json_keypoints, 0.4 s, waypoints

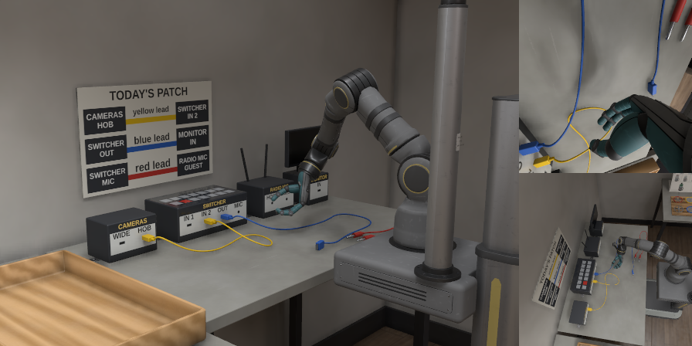R 517 -15 94, 60 72 -35, -58 10 -81, 23, tips 12 21 104, 20 57 105, 6 57 105. Base. Camera -601 1242 522, 67 -71 -20, -73 -69 0
{"arm": {"points": [445.1, -101.0, 135.5, 530.1, -17.0, 111.4, 504.8, -12.6, 76.5], "thumb": [12.2, 21.3, 104.2], "index": [19.7, 57.4, 105.4], "middle": [5.6, 57.0, 105.0]}, "base": [0.0, 0.0, 0.000]}

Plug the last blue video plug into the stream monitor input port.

{"arm": {"points": [389.0, -114.1, 182.4, 442.0, -30.2, 111.5, 402.8, -31.6, 93.8], "thumb": [12.3, 21.3, 104.2]}}
